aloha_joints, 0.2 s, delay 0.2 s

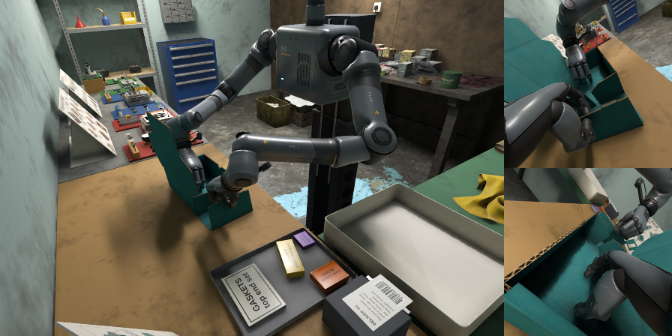R joints 34 32 -45 90 72 -61 -60, 559 -32 21, 20 5 -98, -12 99 2, 52, tips 17 12 124, 27 81 125, 6 81 125, -16 81 121. L joints 20 47 -23 98 85 -71 -48, 530 197 65, -5 -11 -99, -28 95 -9, 0, tips 18 -38 107, 25 -54 107, 6 -44 65, -13 -42 58. Torso joints 692. Base. Camera 797 857 597, -42 -76 -50, -86 50 -5
[0.355, 0.824, -0.404, 1.719, 1.491, -1.236, -0.832, 0.00, 0.018, -0.038, 0.107, 0.025, -0.054, 0.107, 0.006, -0.044, 0.065, -0.013, -0.042, 0.058, 0.602, 0.552, -0.778, 1.569, 1.253, -1.065, -1.054, 0.54, 0.017, 0.012, 0.124, 0.027, 0.081, 0.125, 0.006, 0.081, 0.125, -0.016, 0.081, 0.121, 0.692, 0.000, 0.000, 0.000]

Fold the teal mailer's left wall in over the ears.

[0.424, 0.845, -0.431, 1.761, 1.455, -1.298, -0.720, 0.00, 0.019, -0.049, 0.101, 0.024, -0.044, 0.102, 0.006, -0.044, 0.066, -0.013, -0.042, 0.058, 0.607, 0.532, -0.811, 1.531, 1.217, -1.054, -1.046, 0.62, 0.017, 0.013, 0.124, 0.028, 0.096, 0.125, 0.006, 0.080, 0.125, -0.015, 0.081, 0.121, 0.691, 0.000, 0.000, 0.000]
